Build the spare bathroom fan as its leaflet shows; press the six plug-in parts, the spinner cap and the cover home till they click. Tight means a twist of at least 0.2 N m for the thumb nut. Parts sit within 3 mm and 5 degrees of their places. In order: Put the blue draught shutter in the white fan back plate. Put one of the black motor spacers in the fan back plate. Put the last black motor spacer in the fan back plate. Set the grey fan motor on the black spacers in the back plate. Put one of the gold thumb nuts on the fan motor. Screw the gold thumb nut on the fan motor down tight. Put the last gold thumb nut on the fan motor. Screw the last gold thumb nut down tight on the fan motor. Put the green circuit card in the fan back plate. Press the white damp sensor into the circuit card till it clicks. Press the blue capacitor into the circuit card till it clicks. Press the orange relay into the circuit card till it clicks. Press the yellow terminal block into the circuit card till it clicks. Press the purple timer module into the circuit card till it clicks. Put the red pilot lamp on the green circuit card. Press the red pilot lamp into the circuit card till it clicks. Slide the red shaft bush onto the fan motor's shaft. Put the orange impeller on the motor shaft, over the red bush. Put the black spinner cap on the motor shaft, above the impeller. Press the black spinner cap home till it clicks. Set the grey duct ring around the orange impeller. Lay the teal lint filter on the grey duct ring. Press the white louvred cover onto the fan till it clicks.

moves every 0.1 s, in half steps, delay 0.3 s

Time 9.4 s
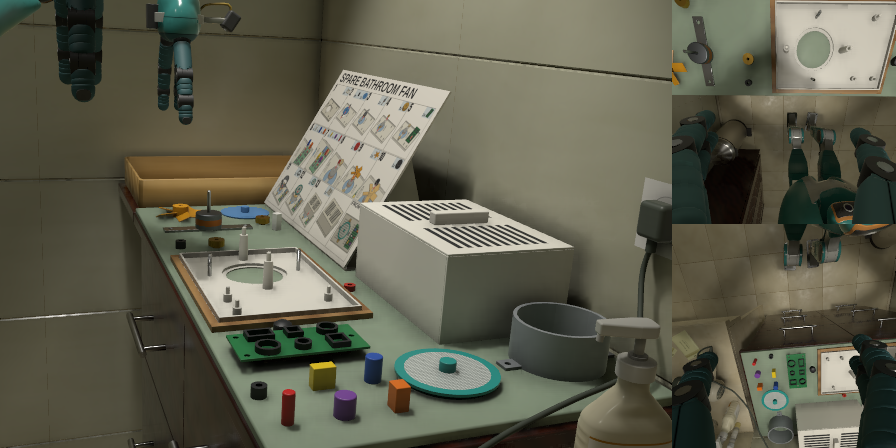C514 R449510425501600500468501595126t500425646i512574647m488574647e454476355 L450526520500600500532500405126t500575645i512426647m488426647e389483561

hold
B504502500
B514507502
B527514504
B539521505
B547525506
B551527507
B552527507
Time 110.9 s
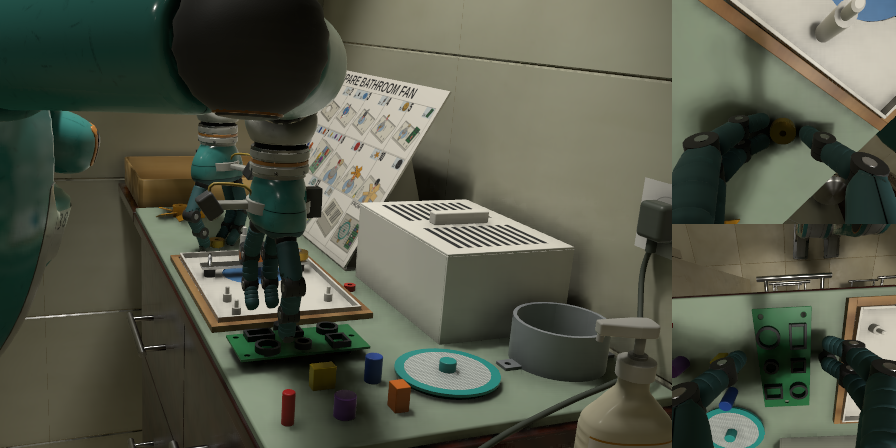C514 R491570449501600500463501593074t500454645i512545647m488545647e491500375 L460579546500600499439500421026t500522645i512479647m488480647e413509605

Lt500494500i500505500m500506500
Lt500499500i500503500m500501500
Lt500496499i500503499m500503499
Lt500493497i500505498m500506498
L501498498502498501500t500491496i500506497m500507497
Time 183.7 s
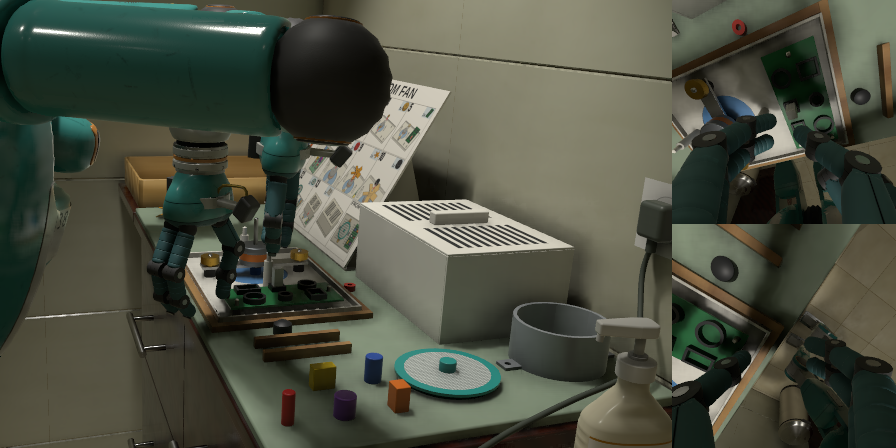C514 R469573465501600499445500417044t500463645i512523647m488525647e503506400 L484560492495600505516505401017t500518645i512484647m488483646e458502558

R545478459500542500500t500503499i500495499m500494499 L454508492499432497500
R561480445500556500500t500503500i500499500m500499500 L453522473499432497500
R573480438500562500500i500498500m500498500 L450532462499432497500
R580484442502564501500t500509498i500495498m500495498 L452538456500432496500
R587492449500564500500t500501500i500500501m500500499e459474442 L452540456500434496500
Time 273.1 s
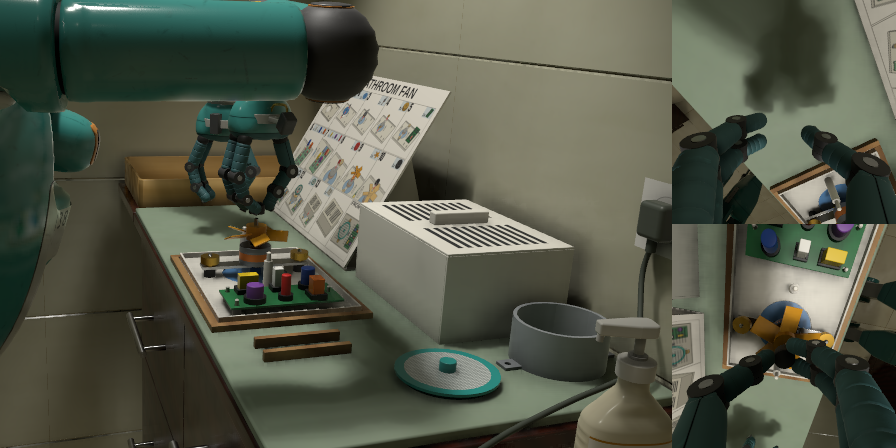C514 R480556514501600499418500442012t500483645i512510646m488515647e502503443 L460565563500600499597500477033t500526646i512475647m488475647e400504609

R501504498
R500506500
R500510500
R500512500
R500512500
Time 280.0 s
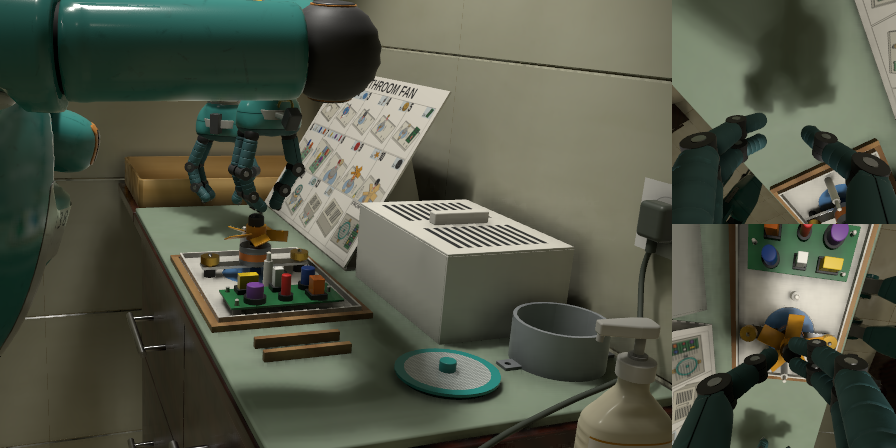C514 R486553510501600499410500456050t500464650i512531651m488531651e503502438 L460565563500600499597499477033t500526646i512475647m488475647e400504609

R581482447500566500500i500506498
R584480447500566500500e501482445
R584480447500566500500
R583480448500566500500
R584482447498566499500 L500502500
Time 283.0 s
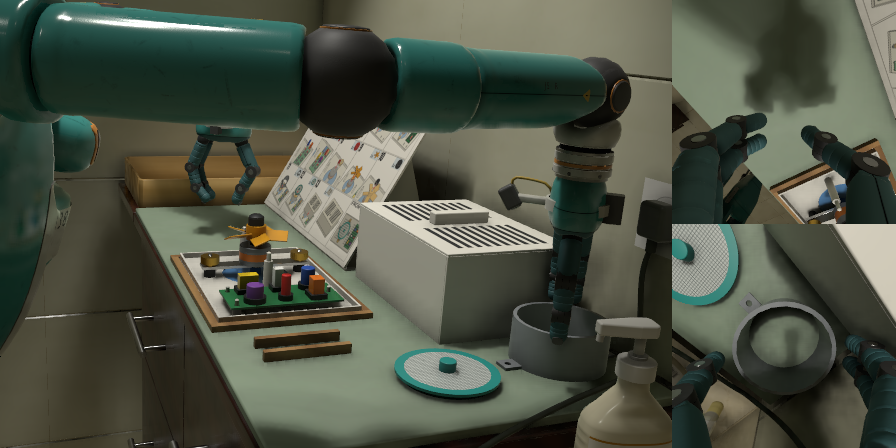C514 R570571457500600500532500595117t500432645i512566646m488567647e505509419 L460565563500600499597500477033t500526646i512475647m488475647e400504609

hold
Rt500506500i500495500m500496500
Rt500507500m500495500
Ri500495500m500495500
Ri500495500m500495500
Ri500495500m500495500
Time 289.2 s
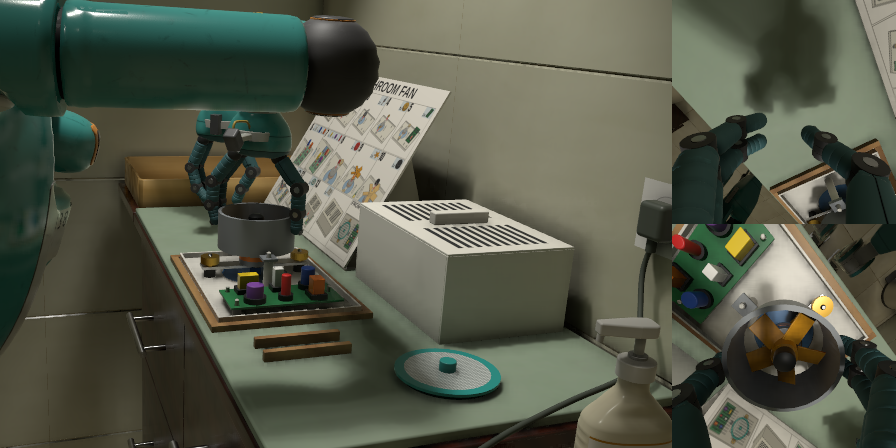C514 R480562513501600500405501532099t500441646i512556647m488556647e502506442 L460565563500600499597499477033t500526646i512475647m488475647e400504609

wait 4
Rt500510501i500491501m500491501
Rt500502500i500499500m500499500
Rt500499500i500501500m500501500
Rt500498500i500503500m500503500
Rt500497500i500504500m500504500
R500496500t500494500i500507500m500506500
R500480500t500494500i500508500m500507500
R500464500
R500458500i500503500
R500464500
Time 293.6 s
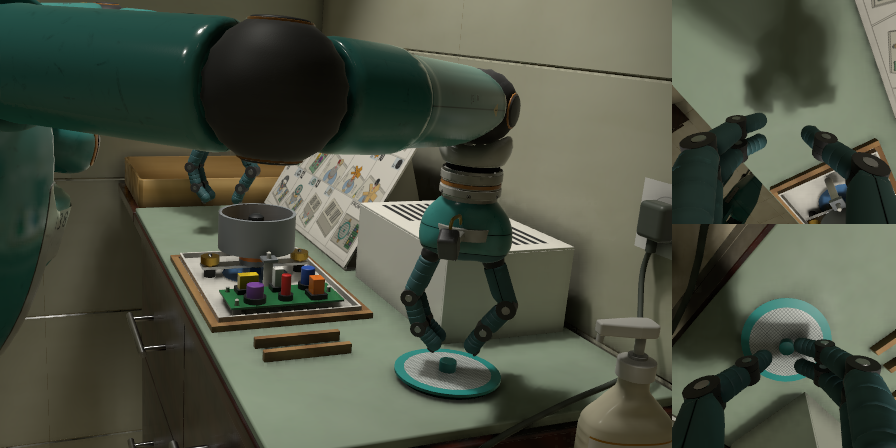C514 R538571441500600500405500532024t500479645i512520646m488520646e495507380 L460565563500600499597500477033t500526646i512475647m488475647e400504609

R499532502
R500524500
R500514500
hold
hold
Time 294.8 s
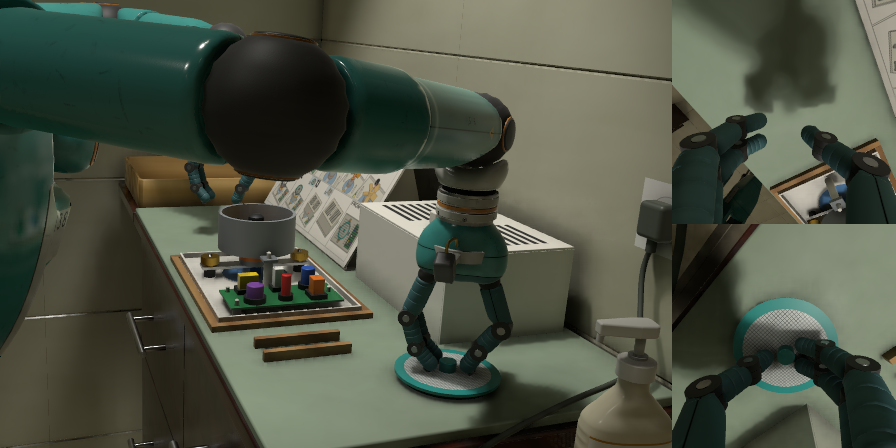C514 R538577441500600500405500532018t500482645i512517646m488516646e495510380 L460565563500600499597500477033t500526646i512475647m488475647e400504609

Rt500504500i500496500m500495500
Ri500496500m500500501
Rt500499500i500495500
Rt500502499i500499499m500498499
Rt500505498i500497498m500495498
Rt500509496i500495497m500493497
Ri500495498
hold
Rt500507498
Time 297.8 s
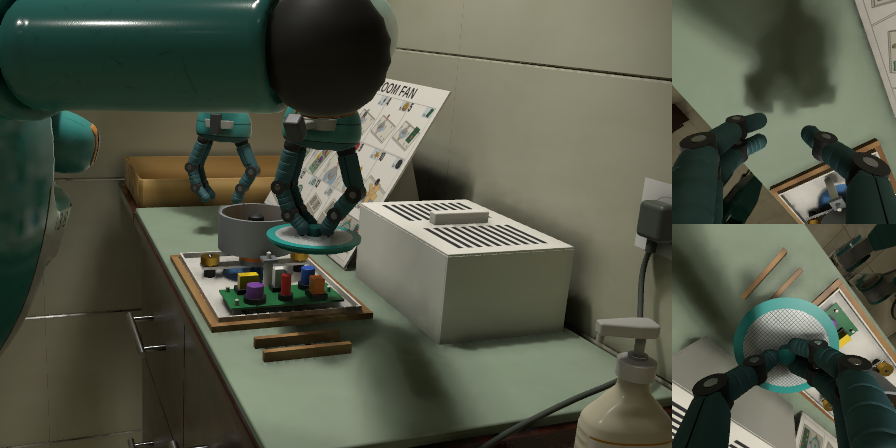C514 R495548477501600499406501533008t500487645i512512646m488511646e503500402 L460565563500600499597500477033t500526646i512475647m488475647e400504609

R452490588
R465506593
R477518593
R484526592
R491528576
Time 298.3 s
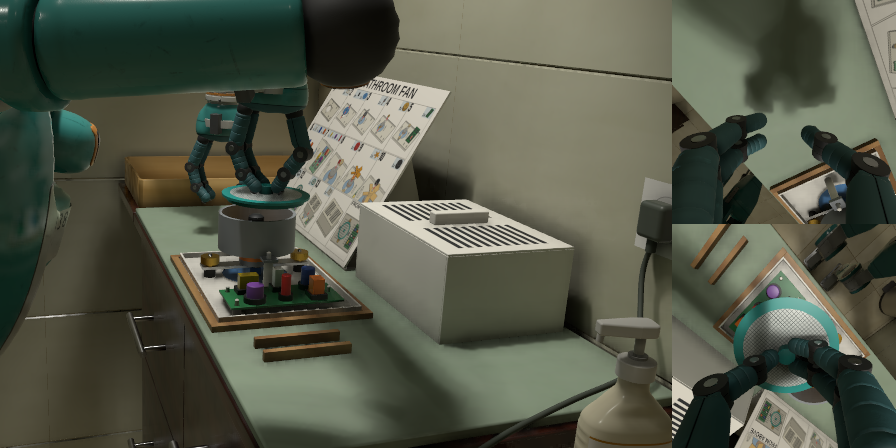C514 R483545497500600499406501533008t500487645i512512646m488511646e505498427 L460565563500600499597500477033t500526646i512475647m488475647e400504609

R495530548
R497522521
R499512506
hold
hold
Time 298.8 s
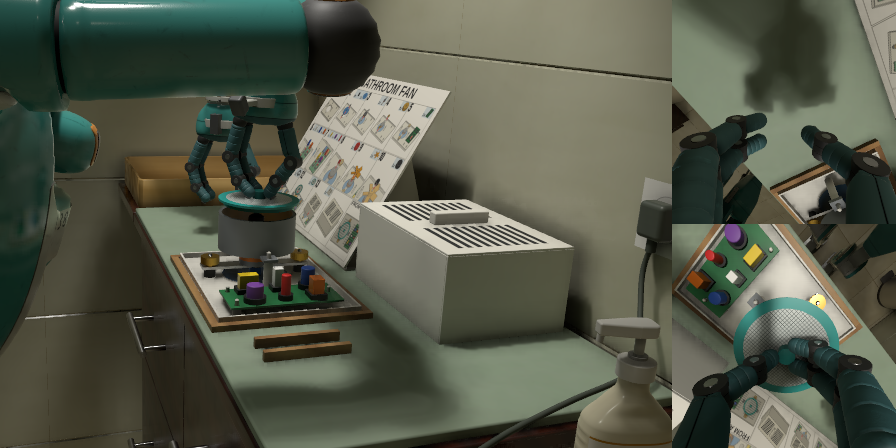C514 R481552514500600499406501533008t500487645i512512646m488511646e502502443 L460565563500600499597500477033t500526646i512475647m488475647e400504609

hold
R501502498e499492497
R498504496501498498500
R497504498
R498506499
R500506500
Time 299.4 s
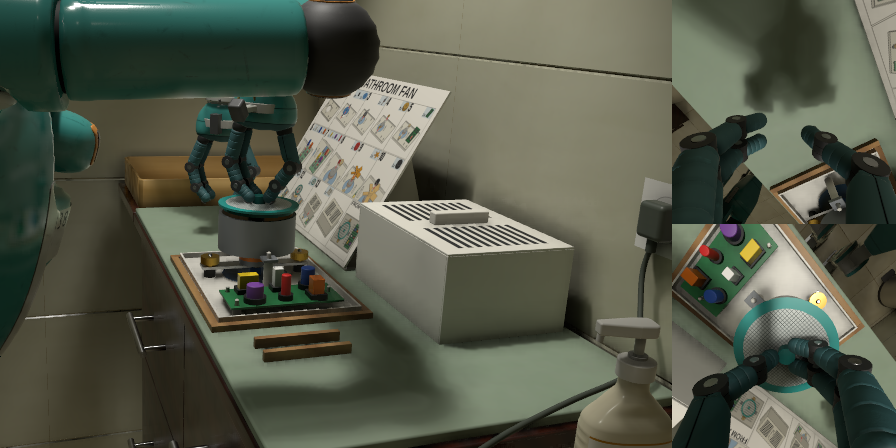C514 R481552513501600500405501533008t500487645i512512646m488511646e502501442 L460565563500600499597499477033t500526646i512475647m488475647e400504609

R500508500
R500510500
R500510500
hold
hold
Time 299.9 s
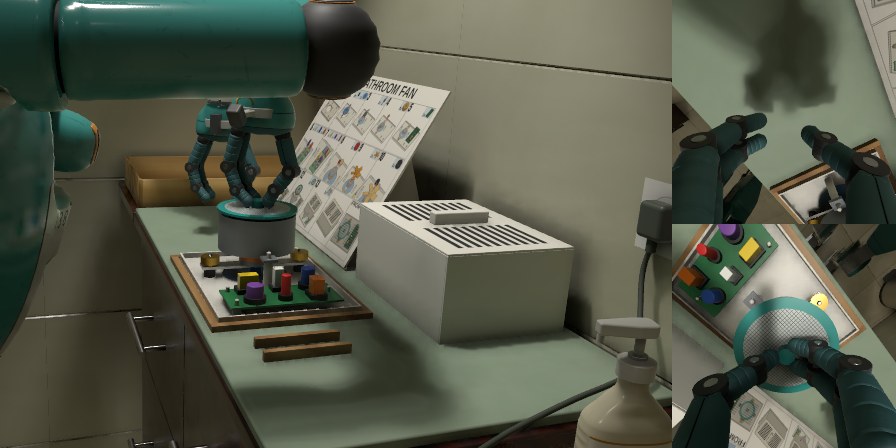C514 R480554513501600500405501532008t500487645i512512646m488511646e502502442 L460565563500600499597500477033t500526646i512475647m488475647e400504609

R500500500
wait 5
Rt500504498i500498499m500497499
Rt500500501i500499500m500499500
Rt500498500i500502500m500502500
Rt500497500i500503500m500503500
Rt500496500i500504500m500504500
R500498500i500504500m500504500
R503478499t500497500
R511456497500504500500m500503500
R542454492500516500500
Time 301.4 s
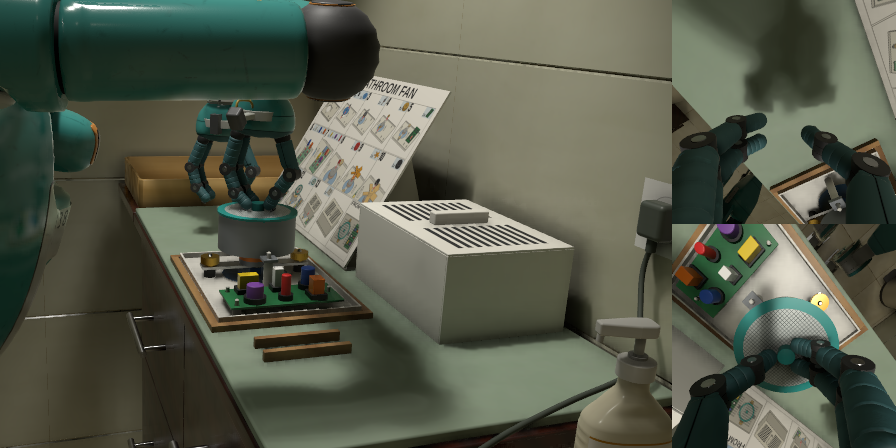C514 R480555513501600500405501532016t500483645i512516646m488515646e502502442 L460565563500600499597500477033t500526646i512475647m488475647e400504609

R572466486500528500500t500499500i500501500
R593482482500534500500
R597492480500536500500
R597498480500538500500
R597498480500536500500
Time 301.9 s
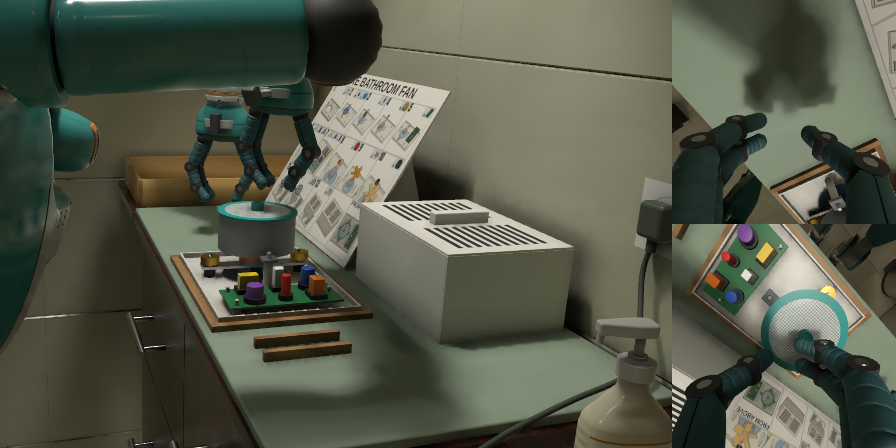C514 R494546511501600500412501548020t500481645i512518646m488518646e503498437 L460565563500600499597500477033t500526646i512475647m488475647e400504609

R598498482498536499500
R599498481499536497500e500490496
R596498481501536498500e500490500
R597498480501536498500e498494508
R594500480501536498500
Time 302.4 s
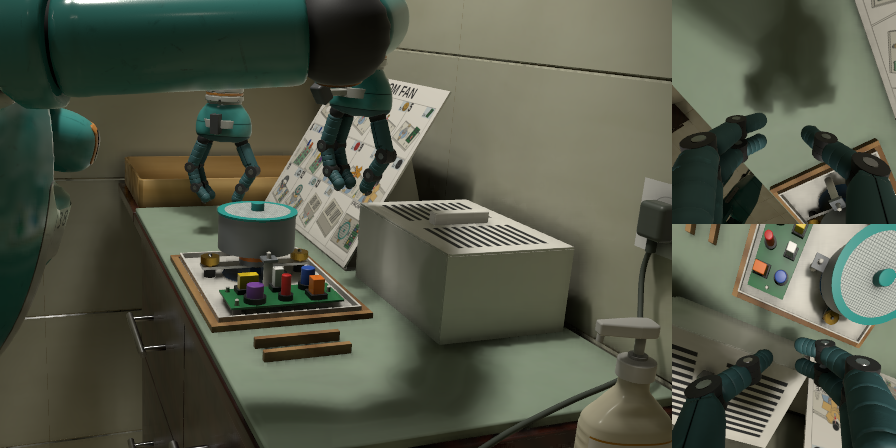C514 R517545506500600499431501573021t500481645i512518646m488518646e504497434 L460565563500600499597500477033t500526646i512475647m488475647e400504609

R589498482499534497500
R568502486498526499500
R546498492501518498500
R525498496
hold
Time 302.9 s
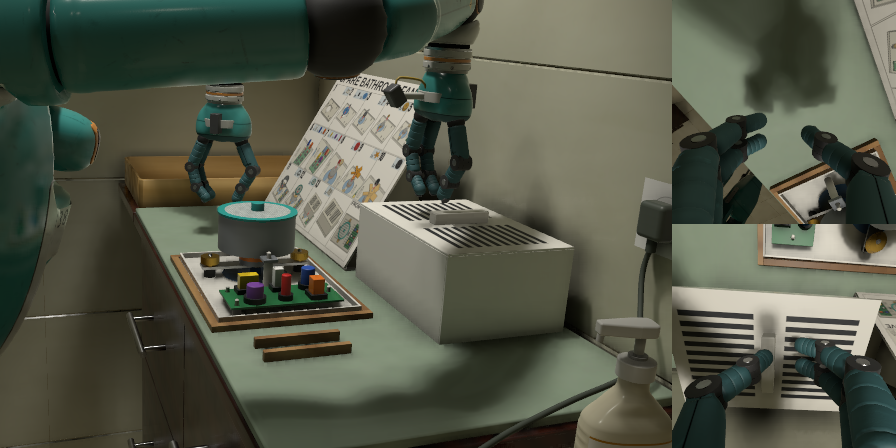C514 R542544501500600499458501591021t500481645i512518646m488518646e503497439 L460565563500600499597500477033t500526646i512475647m488475647e400504609

R500500500498500499500
hold
hold
R499516502t500497500i500503500m500503500
R497530501502500501500
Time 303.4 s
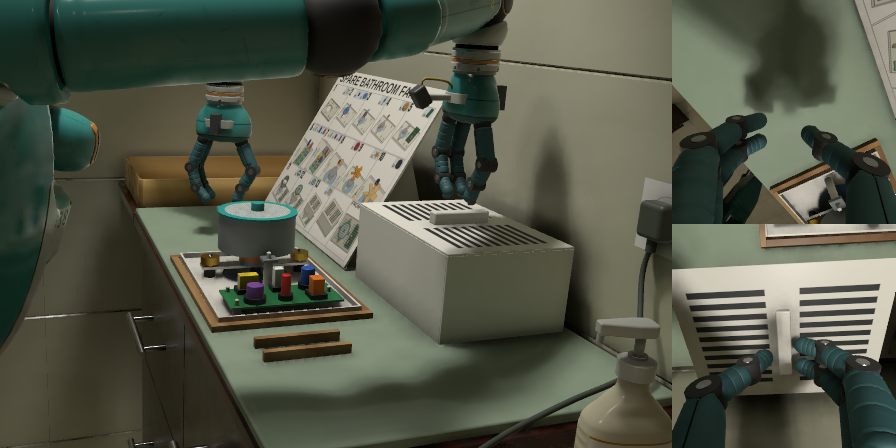C514 R546544500501600499463501593021t500481645i512518646m488518646e502496440 L460565563500600499597500477033t500526646i512475647m488475647e400504609

R497536501
R500526500
R499516502
R499506502
hold
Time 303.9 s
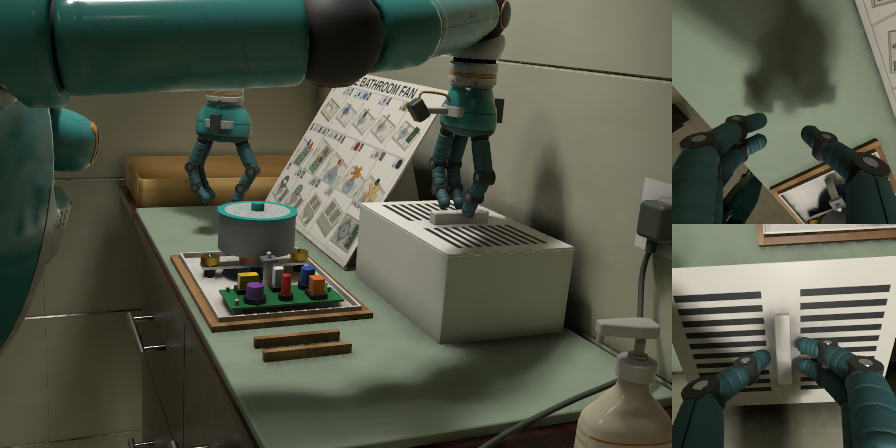C514 R546550500500600500463500593026t500478645i512521646m488521646e503500439 L460565563500600499597500477033t500526646i512475647m488475647e400504609

hold
Rt500503500i500497500m500496500
Rt500504500i500496500m500495500
Rt500504500
Rt500504500i500496500m500495500
Rt500504500i500496500m500495500
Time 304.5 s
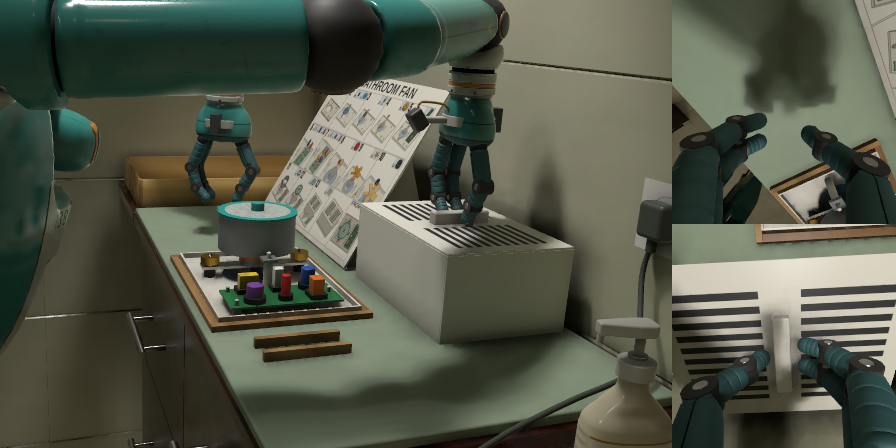C514 R546551500500600500463500593022t500480645i512519646m488519646e503500439 L460565563500600499597500477033t500526646i512475647m488475647e400504609

Rt500504500i500496500m500495500
Rt500499500i500496500m500495500
Ri500496500m500500499
Rt500501499i500501500m500499499
Rt500511496i500495498m500493497
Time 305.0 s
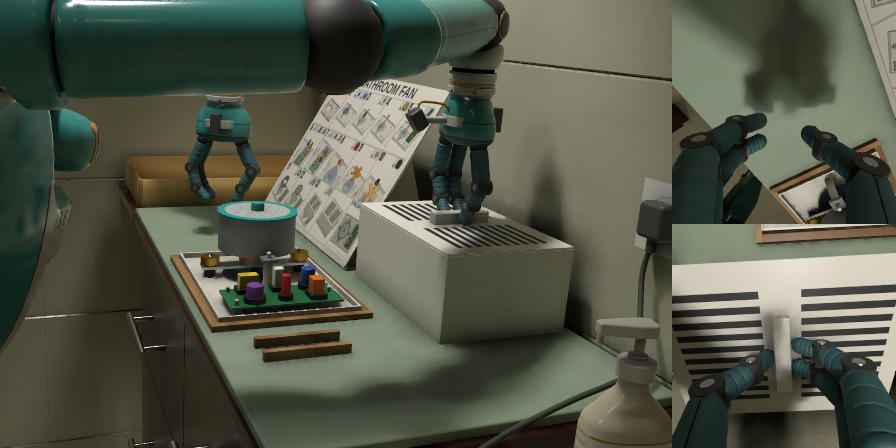C514 R546551500500600500463500593014t500483646i512514646m488513647e503500439 L460565563500600499597500477033t500526646i512475647m488475647e400504609

Rt500520492i500489495m500486495
Rt500524489i500483493m500482493
R500496500m500482492
R500476500i500484493
R500448500m500482492
R500420500
R497404501
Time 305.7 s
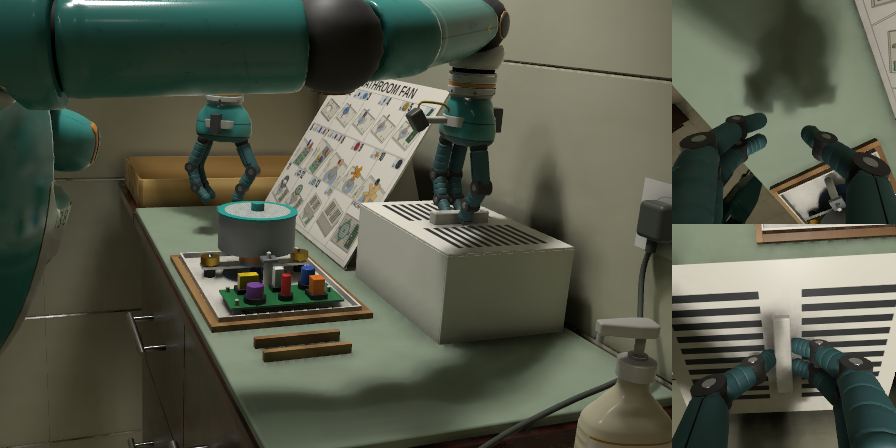C514 R546550500500600500463500593010t500486645i512513646m488513646e503500439 L460565563500600499597500477033t500526646i512475647m488475647e400504609

R488396497e488440509
R473404491e493446492
R446434478e505466452
R421464468e512482424
R409484462e508478414
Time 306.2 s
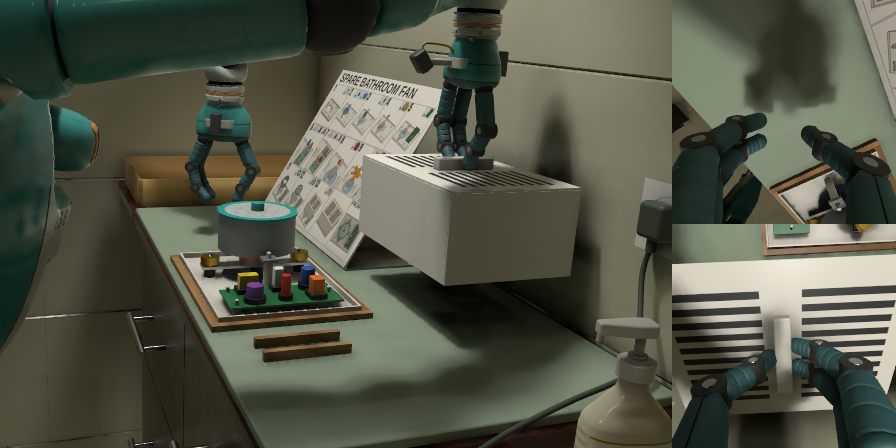C514 R544528500501600500463500593010t500486645i512513646m488513646e501487441 L460565563500600499597500477033t500526646i512475647m488475647e400504609

R405496461e504486421
R398496469e500490436
R396498477e498492455
R396494493500500504500e497490477
R397492510e497492501
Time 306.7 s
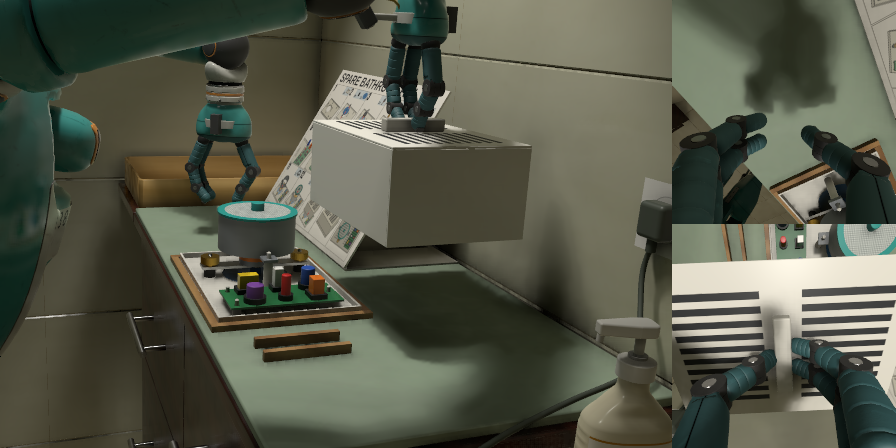C514 R520521490502600500463501593010t500486645i512513646m488513646e502483420 L460565563500600499597500477033t500526646i512475647m488475647e400504609

R404492535500500507500e497490529
R412492553500502507500e496488551
R425508558500502507500e497494558
R439528555501500505500
R461552535
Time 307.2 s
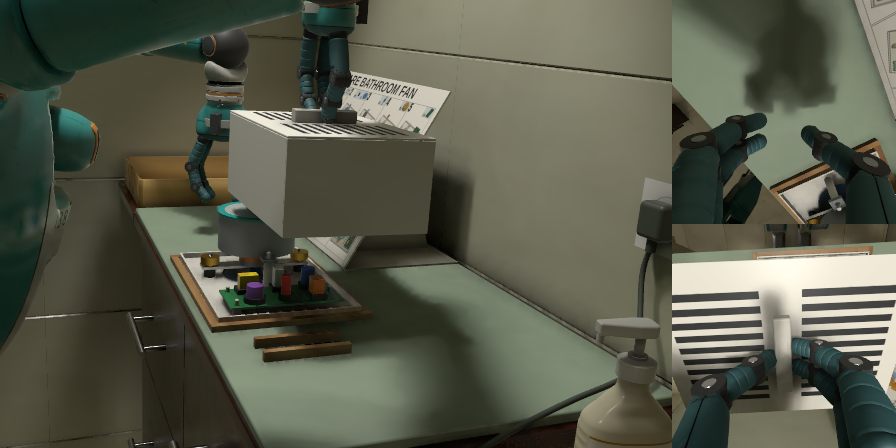C514 R494520495498600500464499593010t500486645i512513646m488513646e501480423 L460565563500600499597500477033t500526646i512475647m488475647e400504609

R481566517501500503500
R494572503
R497572501
R500562500
R500548500
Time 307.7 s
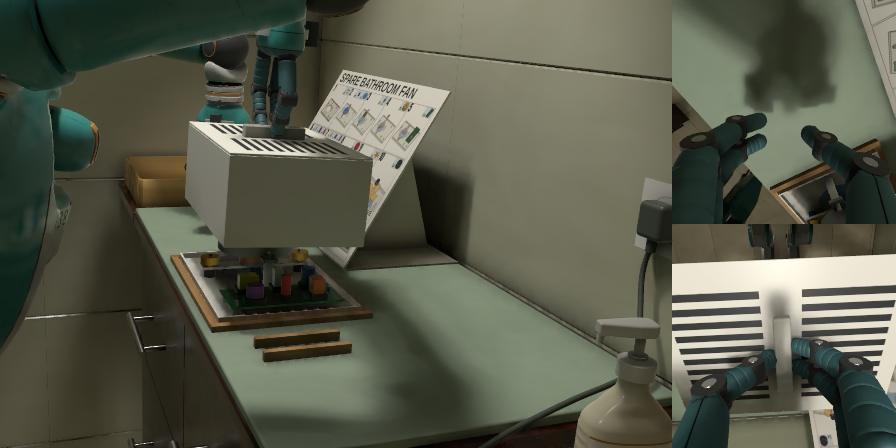C514 R485532503496600500464498593010t500486645i512513646m488513646e502486431 L460565563500600499597500477033t500526646i512475647m488475647e400504609

R500526500
hold
Rt500521490i500483492
hold
hold
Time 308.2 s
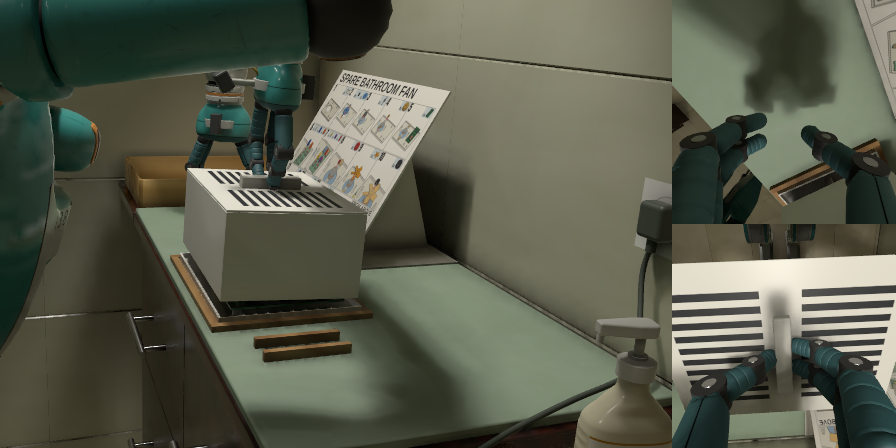C514 R485545503496600500464498593010t500486645i512513646m488513646e504492430 L460565563500600499597500477033t500526646i512475647m488475647e400504609

R500502500502500501500
R498508499503498502500
R498510499
R500508500
R503506499
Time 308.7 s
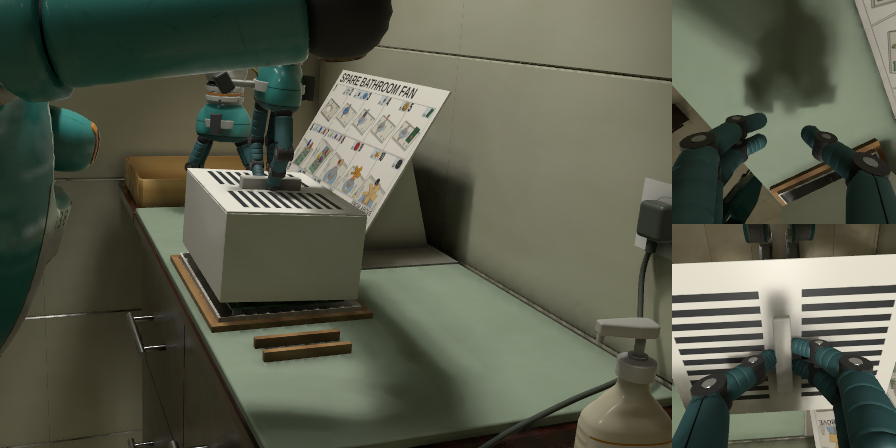C514 R484545503495600501464497593010t500486645i512513646m488513646e504493430 L460565563500600499597500477033t500526646i512475647m488475647e400504609

R506504497
R506502497501500498500
R501502498500500496500
R493506500498500492500
R490508501498500492500
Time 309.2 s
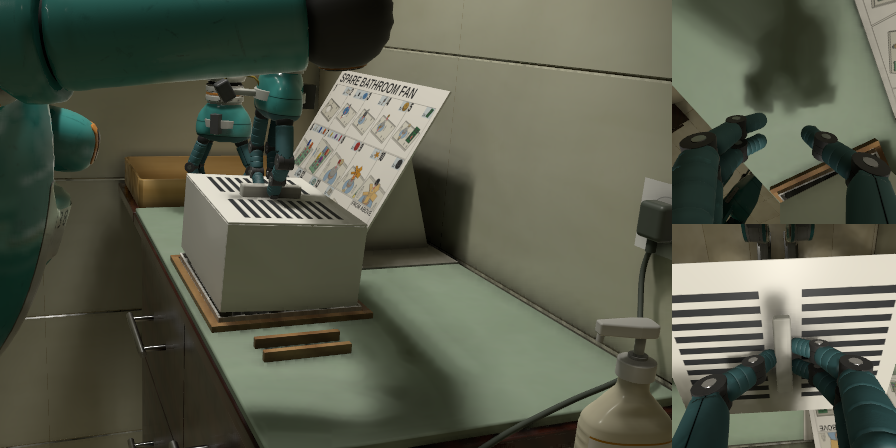C514 R485548503495600502463496593010t500486645i512513646m488513646e504494429 L460565563500600499597500477033t500526646i512475647m488475647e400504609

R492506502498500492500e497492512
R495504501
R496502502
R497502501
R498502499
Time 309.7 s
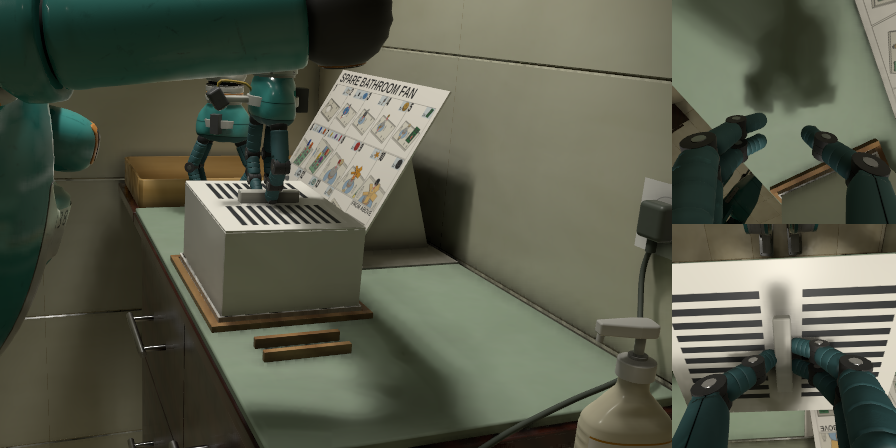C514 R484549503501600501463500593010t500486645i512513646m488513646e504493431 L460565563500600499597500477033t500526646i512475647m488475647e400504609

R498502499
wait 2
R500502500
R500506500
R500508500
R500512500
R500516500
R501518498
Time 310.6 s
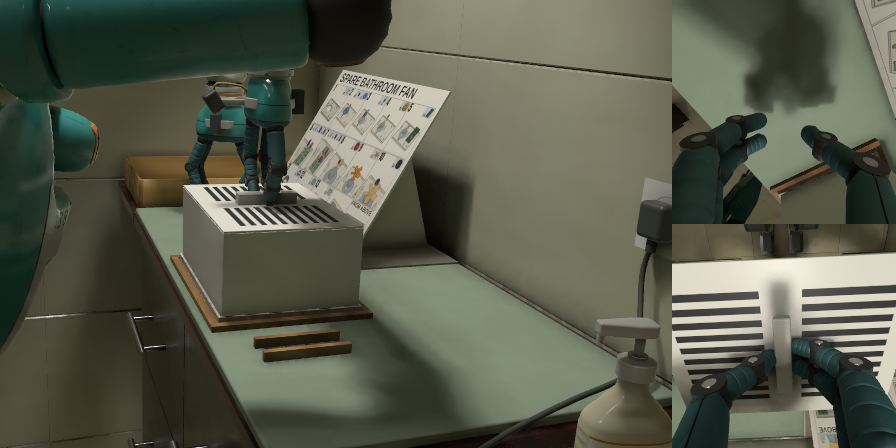C514 R483550504502600501463500593010t500486645i512513646m488512646e504494431 L460565563500600499597500477033t500526646i512475647m488475647e400504609

R501522498
R500526500t500521489i500484493
R498528499
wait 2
R501512498t500519492i500486495m500484494
R501504498t500509497i500494498m500493498
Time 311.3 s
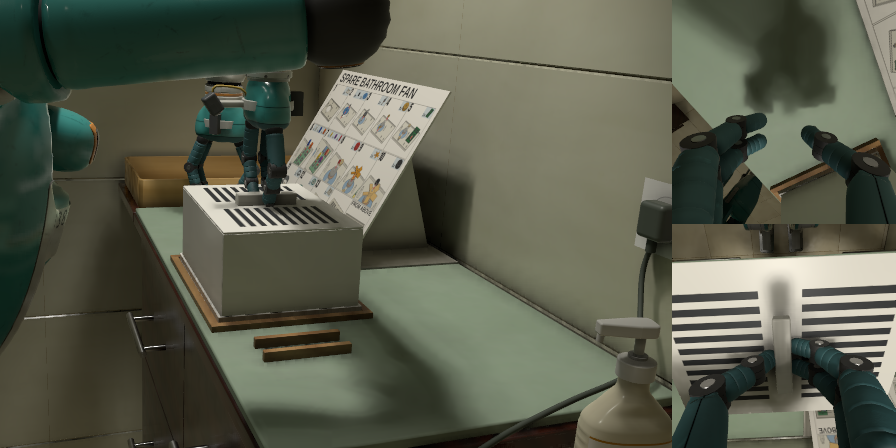C514 R483551504502600501463499593010t500485644i512512645m488512646e504494431 L460565563500600499597500477033t500526646i512475647m488475647e400504609

R501502498t500499500i500501500m500501500
Rt500499500i500502500m500502500
Rt500497500i500503500m500503500
R501500498t500497500i500503500m500503500
R501480498t500497500
R501460494m500502500
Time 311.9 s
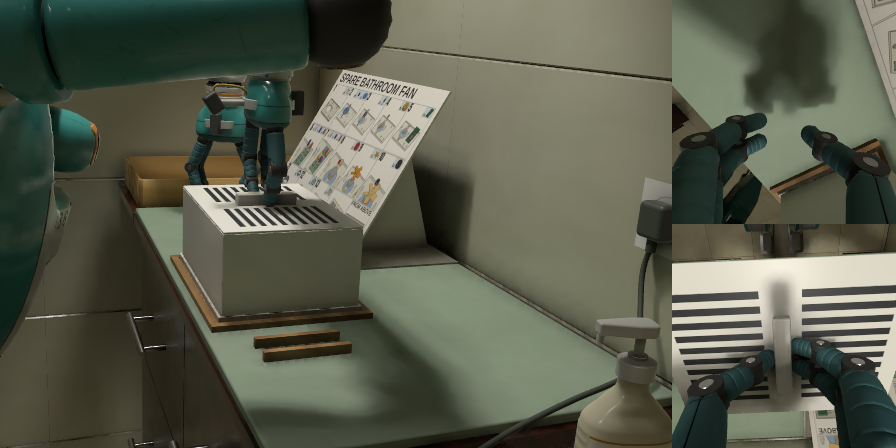C514 R483550504501600501463500593015t500483644i512515646m488515646e504494432 L460565563500600499597500477033t500526646i512475647m488475647e400504609

R509452468t500501500e497466468
R517458438497500501500t500499500i500502500m500503500
R524474419t500498501i500503501m500504501
R523490416t500497501i500503501m500503500
R517498434m500502500
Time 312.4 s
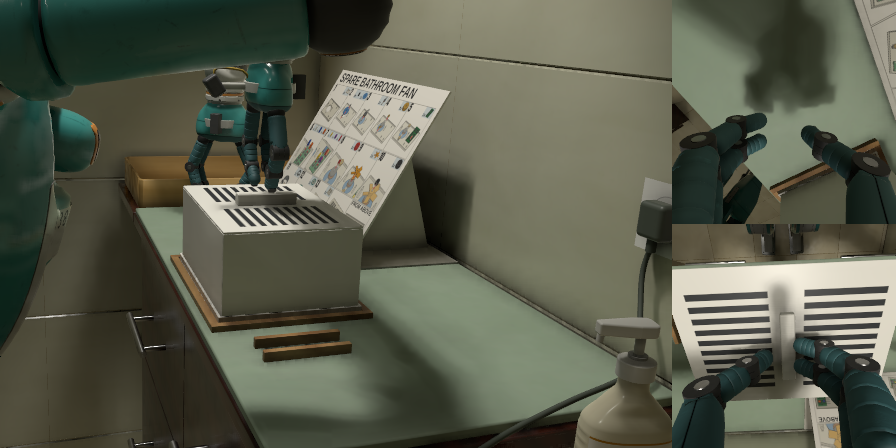C514 R485542497501600500463500593019t500481644i512517646m488518646e503489424 L460565563500600499597499477033t500526646i512475647m488475647e400504609

R512500456497500501500i500502500
R506500478
Rt500499500i500501500
hold
hold
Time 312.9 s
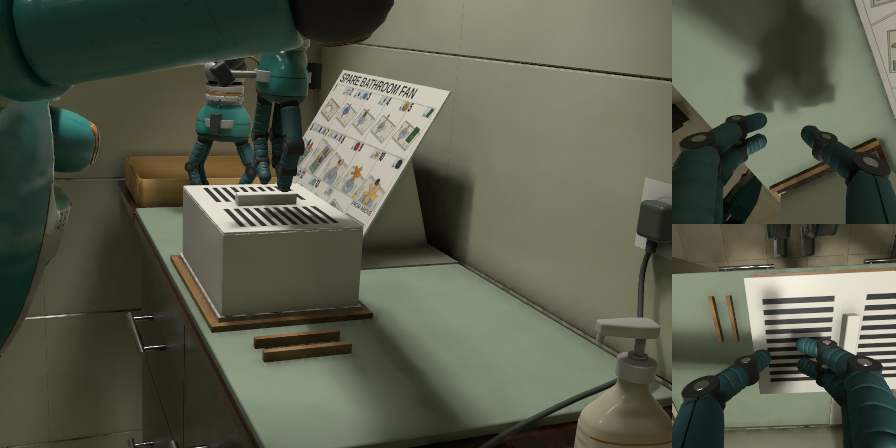C514 R489540482501600499463501593025t500479645i512520646m488521646e503489409 L460565563500600499597499477033t500526646i512475647m488475647e400504609

hold
hold
hold
hold
hold
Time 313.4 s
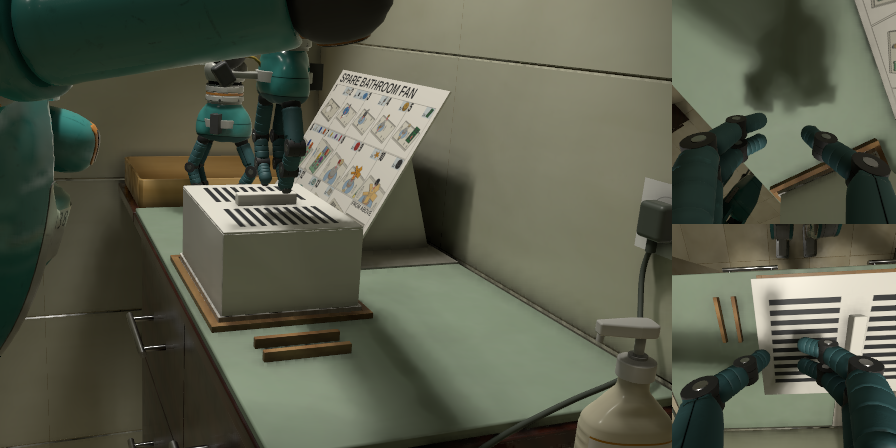C514 R489540482501600499463501593026t500478645i512521646m488521646e503489409 L460565563500600499597500477033t500526646i512475647m488475647e400504609

hold
hold
hold
hold
hold
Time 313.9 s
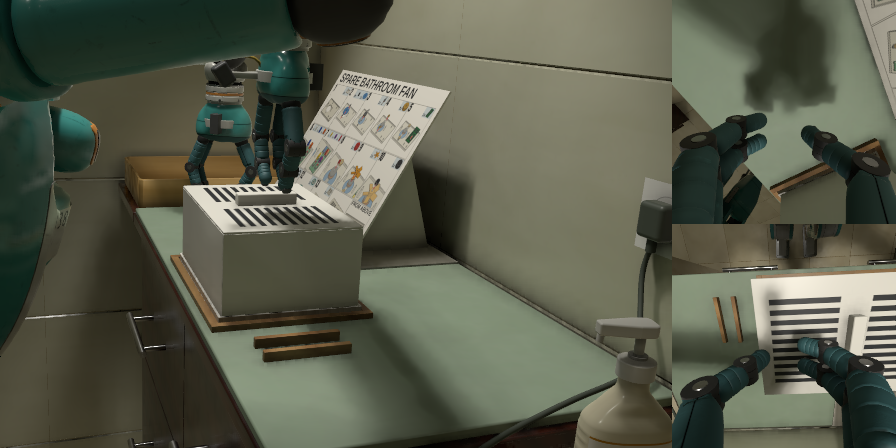C514 R489540482501600499463501593026t500478645i512521646m488521646e503489409 L460565563500600499597500477033t500526646i512475647m488475647e400504609

done
